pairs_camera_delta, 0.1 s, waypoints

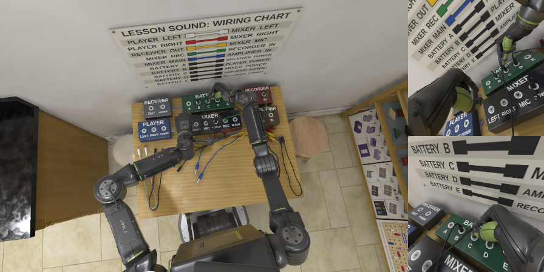R 26 -191 1111, -60 34 72, -29 -94 19, 0, tips 14 43 125, 16 54 126, 6 45 63, -10 43 56, -22 42 51. L -73 -71 1036, -4 -10 99, 11 99 10, 6, tips 15 -32 124, 15 -62 126, 6 -43 74, -10 -40 66, -22 -39 60. Base. Camera 1965, 0 -21 -98

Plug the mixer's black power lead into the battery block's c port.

R: position x=+1 y=+3 z=+8 rotation rx=-1.2 ry=+1.0 rz=-0.1 thumb thumb_x=+2 thumb_y=+17 thumb_z=-6 index index_x=+4 index_y=-20 index_z=-8 middle middle_x=+0 middle_y=+0 middle_z=+0 ring ring_x=+0 ring_y=+0 ring_z=+0 little little_x=+1 little_y=+0 little_z=+1 | L: position x=+0 y=-1 z=+0 rotation rx=-0.1 ry=+0.0 rz=+0.0 grip=+1 thumb thumb_x=+0 thumb_y=+0 thumb_z=+0 index index_x=+0 index_y=+0 index_z=+0 middle middle_x=+0 middle_y=+0 middle_z=+0 ring ring_x=+0 ring_y=+0 ring_z=+0 little little_x=+0 little_y=+0 little_z=-1 | base forward=+0 left=+0 turn_left=+0.0
